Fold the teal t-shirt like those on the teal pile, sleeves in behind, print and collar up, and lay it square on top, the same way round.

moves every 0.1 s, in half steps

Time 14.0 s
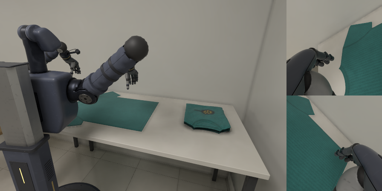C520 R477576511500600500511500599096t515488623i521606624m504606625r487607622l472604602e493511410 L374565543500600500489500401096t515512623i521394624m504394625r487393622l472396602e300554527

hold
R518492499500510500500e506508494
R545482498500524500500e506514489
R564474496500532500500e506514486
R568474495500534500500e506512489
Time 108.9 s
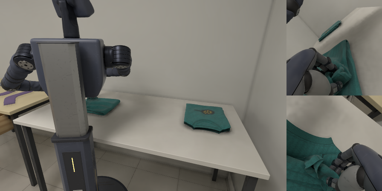C520 R389625586521597489414524545013t515533625i521561625m504561625r487561622l472561609e465556539 L375626539544589490413545519013t515467624i521440625m504439625r487439622l473440609e297569487

R496500501501500504500t500493500i501504500m500504500r500505500l500506500 L494498503500500503500t498507500i500495500m500496500r500496500l500493500
R496500501t500498500r500503500 L493498501t500504500i500496500m500496500r500496500l500494500
R496498501501500501500t500497500i500504500m500504500r500505500l500505500 L494498500500500503500t501503500i500496500m500496500r500495500l500495500
R496498501501500501500i500504500m500504500l500504500 L496498501t501503500i500496500m500497500r500496500l500496500
R496498501503500503500t500496500i500505500m500504500r500505500l500505500 L496498501500500503500t500503500i500496500m500496500r500496500l500496500
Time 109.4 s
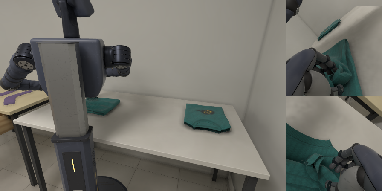C520 R387625586519598490413521545025t515527625i521567625m504567625r487567622l472569609e465557539 L373625539542590490412543520026t515474624i521433625m504433625r487433621l472431609e297568487

R496498501i500503500r500503500 L496496501t500504500i500496500r500496500l500496500
R496498501500500503500t500495500i500504500m500504500r500504500l500504500 L496496501501500501500t500504500i500496500m500496500r500496500l500496500
R493498501500500503500t500497500 L493498501501500501500t500504500i500496500m500496500r500496500l500496500
R493500501503500503500t500495500i500504500m500505500r500505500l500505500 L493498501500500503500t500504500i500496500m500496500r500496500l500496500
R493498501503500503500t500497500m500503500r500503500l500503500 L493496501501500504500t500504500i500497500m500496500r500496500l500496500
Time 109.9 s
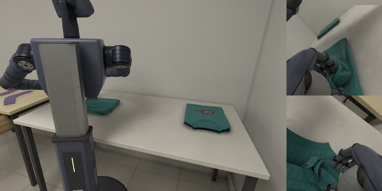C520 R386625587516598492413518545037t515521625i521573625m504573625r487574622l472576610e465557539 L372624540540591491411541520038t515479624i521427625m504427625r487426622l472424609e296567487

R487490504504500507500t500495500i500505500m500505500r500505500l500505500 L486488503501498507500t500504500i500496500m500496500r500496500l500496500
R476482507506500511500t501497500i500503500m500503500r500502500l500503500 L476480507503496511500t500504500m500497500r500497500l500496500e482472498
R472478508506500511500t501495500i500505500m500505500r500505500l500505500 L469476508503496514500t500505500i500496500m500496500r500496500l500496500
R473476507506500511500 L472474505503494514500
R493468504506500509500t500497500 L483470500501486513500
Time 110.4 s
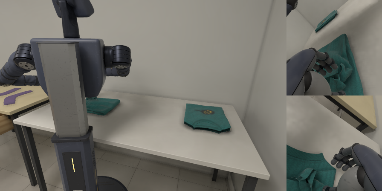C520 R380620589508600495412509546048t515516625i522578625m504579625r487579622l472581610e464557539 L365620541531595494407532517049t515485624i521422625m504421625r487421621l472419609e292561486

R513462502504500507500 L494462494500480511500
R524458499503498506500 L500460492500478511500
R525458497501498504500 L501460493500476511500
R524458499501498504500e538480507 L500460492500474511500
R523460500501498504500 L499460493500476511500
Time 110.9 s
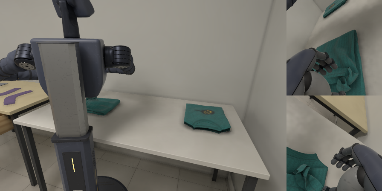C520 R385608589503600499411503545050t515514625i522579625m504579625r487580622l472582610e474554540 L364609540520598500402520495050t515486624i521421625m504421625r487420621l472419609e285552480

R524460499501496504500 L500460492500476511500
R523462497 L501462493500478511500
R514476497501498501500 L500476494500486506500
hold
hold
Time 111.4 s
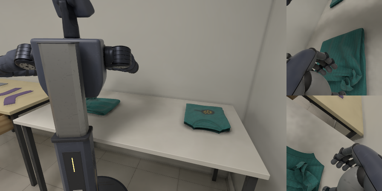C520 R389602588501600500410501543050t515514625i522579625m504579625r487580622l472582610e480551541 L364602539514599502403514482050t515486624i521421625m504421625r487420621l472419609e282547477

R499502501 L500502500500500500500
hold
hold
B500500501
B499500505
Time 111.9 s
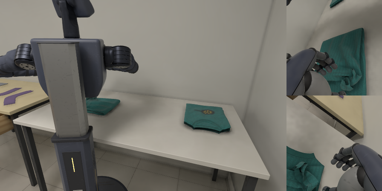C520 R389602588501600500410501543050t515514625i522579625m504579625r487580622l472582610e480551541 L364602538514599502403514482050t515486624i521421625m504421625r487420621l472419609e282547477

B497500512
B494500522
R497498497 B491500531
L497498497 B489500540
B488499548
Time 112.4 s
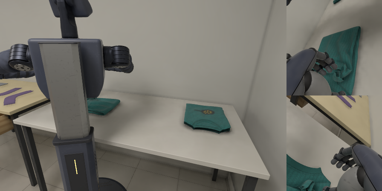C520 R373602581501600500406501533050t515514625i522579625m504579625r487580622l472582610e471551543 L354602528514599504405514472050t515486624i521421625m504421625r487420621l472419609e280547461

B486499555
B483499561
R499498499 B482499566
L501498496 B481499572
B479499576
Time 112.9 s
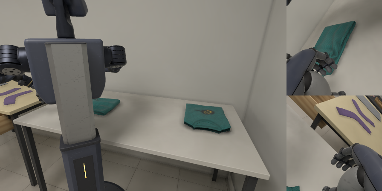C520 R345602560501600500401501512050t515514625i522579625m504579625r487580622l472582610e447551544 L338602505513599507414514452050t515486624i521421625m504421625r487420621l472419609e281547420

L499500499 B478498580
R501500499 B478498582
B478498583
B478498582
B478498582
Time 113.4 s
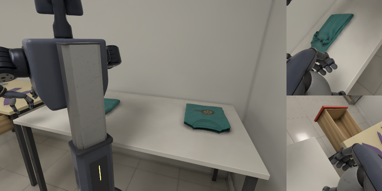C520 R313602517501600500402501478050t515514625i522579625m504579625r487580622l472582610e417551537 L324602462510599511435514426050t515486624i521421625m504421625r487420621l472419609e296547368

B478498579
B479498577
B480498573
L501500501 B481499568
B483499562
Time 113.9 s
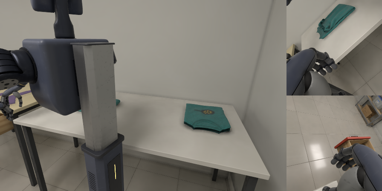C520 R299602475501600501412501453050t515514625i522579625m504579625r487580622l472582610e393551523 L324602426506599513457514411050t515486624i521421625m504421625r487420621l472419609e324547327

B485499557
B486499551
L500500503 B488499543
R501500501 B491499535
R501500504 B494499526
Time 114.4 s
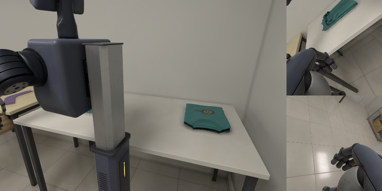C520 R296602451500600501420501440050t515514625i522579625m504579625r487580622l472582610e380551511 L329602406504599514472514405050t515486624i521421625m504421625r487420621l472419609e347547306

B496499516
R500500506 L499500504 B498500508
R500500503 B493500502
B481500500
B467500499
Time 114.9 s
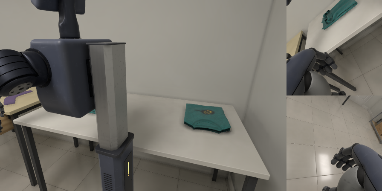C520 R299603445501600500422501437050t515514625i522579625m504579625r487580622l472582610e381551507 L334603401505599513475514404050t515486624i521421625m504421625r487420621l472419609e354547301

B454500498
B445500498
B442500498
B443500498
B449500499
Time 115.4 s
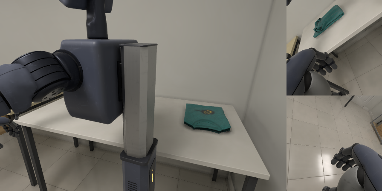C520 R328602434500600501422501437050t515514625i522579625m504579625r487580622l472582610e407551498 L363602391504599514475514404050t515486624i521421625m504421625r487420621l472419609e380547292

B459500499
B472500499
B487500499
B497500496
B501500488
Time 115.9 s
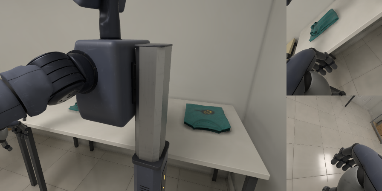C520 R338602433500600501421501438050t515514625i522579625m504579625r487580622l472582610e420551494 L371602389504599514473514405050t515486624i521421625m504421625r487420621l472419609e391547288

B501500476
R504498501 L504498501 B500500463
R506496503 B500500453
B500500443
L499500504 B500500436
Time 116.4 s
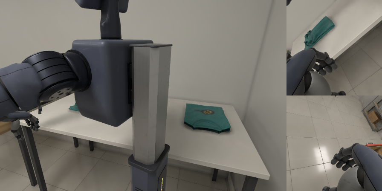C520 R346602457501600501412501452050t515514625i522579625m504579625r487580622l472582610e436551502 L372602408506599513458514410050t515486624i521421625m504421625r487420621l472419609e377547303

R500502503499502499500 B500500429
B500500425
B500500422
B500500421
B500500421
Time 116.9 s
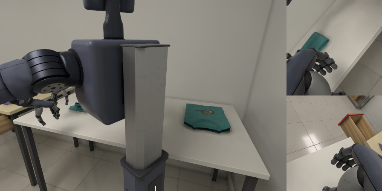C520 R370602493501600500402501480050t515514625i522579625m504579625r487580622l472582610e468551511 L381602438510599510434514426050t515486624i521421625m504421625r487420621l472419609e356547336

R500500500 B499500424
B499500428
L501500499 B500500434
B500500442
B500500451
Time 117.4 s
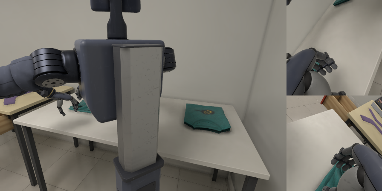C520 R399602517501600499400501504050t515514625i522579625m504579625r487580622l472582610e499551510 L396602462512599508418514444050t515486624i521421625m504421625r487420621l472419609e346547370

L499500499 B500500461
R497500497 B500500472
B500500483
R497500497 L497500497
L497500497
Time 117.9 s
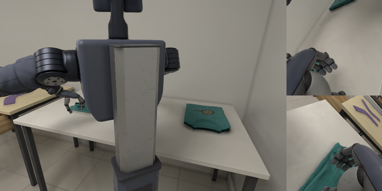C520 R408602523501600499401501512050t515514625i522579625m504579625r487580622l472582610e510551508 L401602468512599507414514451050t515486624i521421625m504421625r487420621l472419609e344547383

hold
hold
R500498500
R500498500501498501500
hold
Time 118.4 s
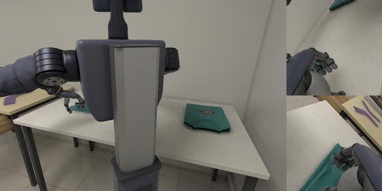C520 R407602523501600500401501511050t515514625i522579625m504579625r487580622l472582610e509551508 L401602468512599507414514451050t515486624i521421625m504421625r487420621l472419609e344547382

R500500500500500500500
hold
hold
R507500507t500501500i499499500m500499500r500499500l501499500 L507500507500492500500t500499500m500501500r500501500
R513500516500502500500 L511500514500484500500i500501500l500501500
R517500520 L514500520500480500500
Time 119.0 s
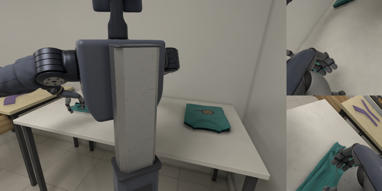C520 R408602524501600500401501512049t515515625i521578625m504579625r487579622l473581610e510551508 L402602469512599508417514446049t515485624i521421625m504421625r487421622l472419609e344547383

R517500520500502503500 L514500520500478500500t500499500i500500501
R518500521 L515500521499476501500
R518500521501502501500m500499500r500499500 L517500523499474501500t500499500i500501500
R518500524501504501500 L518500524500474500500m500501500
R520500523t500502500l500499500 L518502524500472500500m500500501r500501500l500501500
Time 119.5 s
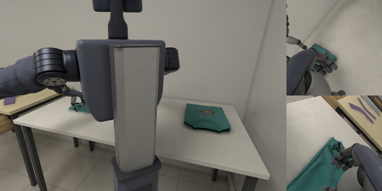C520 R413602530499600500401499514048t515515625i521578625m504578625r487578622l473581610e515552509 L406603475510599509431513428047t515484624i521423625m504422625r487421622l472419609e345549386

R521500524500502503500t500501500 L518502524499472501500m500501500
R522502526500504503500 L520502526499470501500t500499500i500501500
R524502527i500499500 L518504527500470500500i501500500
R524502527500504500500t500501500r500499500 L518504527500468500500i500501500r500501500
R522502529501504501500m500499500 L518504527499468501500
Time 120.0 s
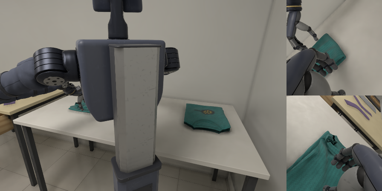C520 R419603537498600500401497517046t515516625i521578625m504578625r487578622l473580610e519552509 L410604482507599510454512412046t515484624i521423625m504423625r487422622l472420609e347555392

R521502527l500499500 L520504528499466501500l500501500
R524504527500502503500 L520506528500466503500t500499500m500501500
R525504529500504503500t500501500 L521504530501466501500m500500501r500501500
R525502529i500499500 L521504530500466500500t500495500i500503500m500501500
R524502527500504503500r500499500l500499500 L518506530499466501500t500499500i500501500l500501500e532534547
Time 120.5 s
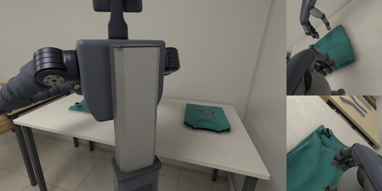C520 R426604546495600501402495520044t516518625i521577625m504577625r487577622l473579610e524553509 L416605491502599511486511402042t515481624i521425625m504423625r487423622l472421609e354566402

R524504527m500499500e516496502 L517508528499464501500e535532547
R525504529501504501500t500501500 L518504530499464501500i500499500m500501500
R525502529501504501500t499500500i500499500 L520506528500466500500
R525504526500504503500 L517506528501466501500
R522504526 L517508528501466501500
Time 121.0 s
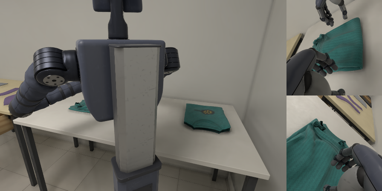C520 R432605552493600501403493523043t515518625i520576625m504576625r487577622l473579610e528553509 L420607498499599510516511402043t515482624i521425625m504424625r487423622l472422609e365575415

R522506526500504500500 L518510527499466501500
R522508526500504500500 L517510526499466501500
R524510524501502501500 L515510527500468500500
R524512524501502501500 L515510527501468501500
R522512523501504501500 L514510526501468501500e546510539
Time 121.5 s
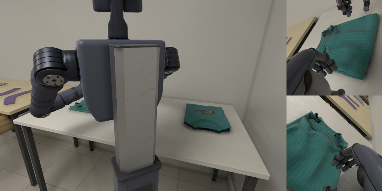C520 R438607560492600502404492525043t515518625i520576625m504576625r487577622l473579610e530554509 L424610506495599509548510413043t515482624i521425625m504424625r487423622l472422609e378581425

R520514523 L514512526500470500500
R518516521499502501500 L512512524500470500500
R520516520499502501500 L513512521500470500500
R518516519501504501500 L513510521500472500500
R518516519 L510510521500474500500
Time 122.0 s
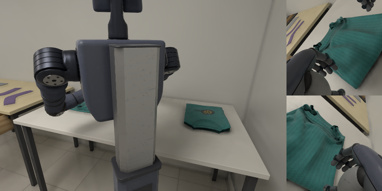C520 R443612565491600503405491528043t515518625i520576625m504576625r487577622l473579610e530556508 L428613512493600507570510429043t515482624i521425625m504424625r487423622l472422609e391583434

R517516517501502501500 L510510521501474501500
R515514516 L510510518501476501500
R515514516500502500500 L508510517500478500500
R514514514500502500500 L507510516500480500500
R511512511 L506508514500482500500
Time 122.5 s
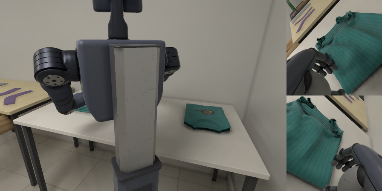C520 R448616570490599503405490529043t515518625i520576625m504576625r487577622l473579610e530558507 L430616517491599506583510445043t515482624i521425625m504424625r487423622l472422609e402583439

R507506507 L506504509500488500500
hold
R500500500500502500500
hold
hold
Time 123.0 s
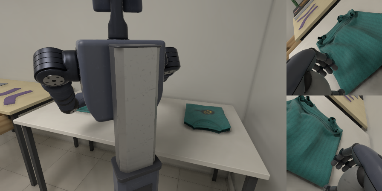C520 R448616570490599503405490530043t515518625i520576625m504576625r487577622l473579610e530558507 L430616518491599506585510448043t515482624i521425625m504424625r487423622l472422609e404583441

R500510500501500501500 L499512501
R497522500 L499522501500500503500
R494530500500500503500 L497530500e499502496
R493532501501500504500 L497532503501500501500
R494534500 L494534503503500503500
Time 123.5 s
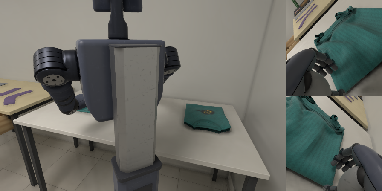C520 R447623571488599504405487530043t515518625i520576625m504576625r487577622l473579610e527561506 L429623518489599506585512448043t515482624i521425625m504424625r487423622l472422609e404584440

R494534500501500501500 L499534501
R493530499 L499530501501502501500
R496524499501500501500 L497526500501500501500
R497514500 L497516500501500501500
R500506500
